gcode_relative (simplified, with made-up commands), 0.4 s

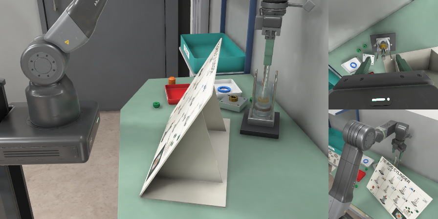R 684 8 222, 0 0 -100, -31 -95 0, 73. Base. Camera 373 -956 531, 1 90 -44, 100 -2 -2

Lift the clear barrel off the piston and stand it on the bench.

G91 G1 X-0.2 Y-0.1 Z-60.4
